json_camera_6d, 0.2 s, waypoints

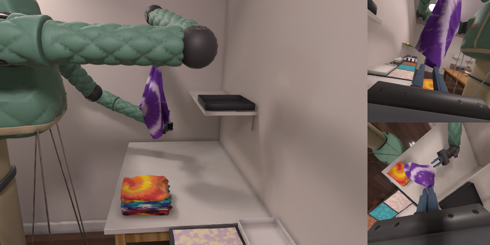R -118 -274 1225, 3 91 42, 30 -41 86, 2. L -118 24 1421, 1 3 -100, -100 -4 -1, 20. Base. Camera 1472, 2 -96 -27
{"right": {"position": [-0.118, -0.274, 1.225], "rotation": [-0.953, -0.099, 0.286, 0.301, -0.414, 0.859], "gripper": 0.002}, "left": {"position": [-0.118, 0.024, 1.421], "rotation": [0.038, -0.999, -0.034, -0.999, -0.037, -0.007], "gripper": 0.020}, "base": [0.000, 0.000, 0.000]}

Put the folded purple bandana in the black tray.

{"right": {"position": [-0.118, -0.275, 1.225], "rotation": [-0.953, -0.100, 0.287, 0.302, -0.414, 0.859], "gripper": 0.000}, "left": {"position": [-0.112, 0.026, 1.420], "rotation": [0.048, -0.998, 0.040, -0.999, -0.047, 0.028], "gripper": 0.020}, "base": [0.000, 0.000, 0.000]}
